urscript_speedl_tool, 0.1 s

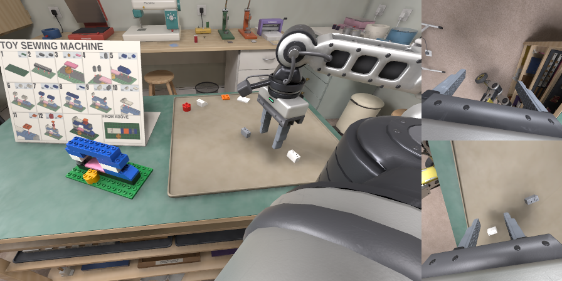R 151 305 356, 0 100 0, -30 0 95, 52. L -512 282 -250, 0 100 0, -5 0 100, 110. Base. Head -47 42. Camera 405, 0 67 74, 100 0 0

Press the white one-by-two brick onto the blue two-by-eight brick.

speedl(in_tool([-0.197, -0.049, 0.087, 0.00, -0.03, -0.36]), a=5) # right
rq_move(134) # right
speedl(in_tool([0.000, 0.000, 0.000, 0.00, 0.00, 0.00]), a=5) # left
rq_move(0) # left
set_base([0.000, 0.000, 0.00])
set_head([0.00, 0.00])
